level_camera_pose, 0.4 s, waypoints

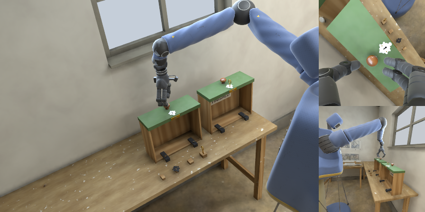R -100 932 1391, 0 100 0, -27 0 -96, 58, tips 0 -41 166, 15 40 167, -15 39 167. Base. Camera 1268, -8 57 82, 99 15 0
R475733598500600500473500404058t500500500i500500500m500500500 B500500500

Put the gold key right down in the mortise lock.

R475731598500600500473500404057
